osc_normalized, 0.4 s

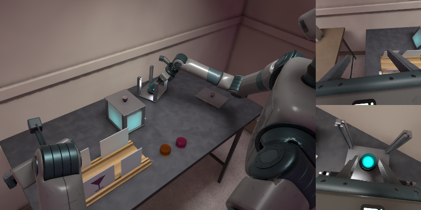R 706 -497 54, 56 -1 -83, -1 -100 0, 70. L 646 374 346, 69 -24 -69, -29 -96 4, 128. Camera 204 622 908, 30 -72 -63, -90 -44 8

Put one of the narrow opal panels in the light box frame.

[-0.006, 0.091, 0.390, -0.001, 0.002, 0.040, -0.09, 0.000, 0.000, 0.000, 0.000, 0.000, 0.000, -1.00]
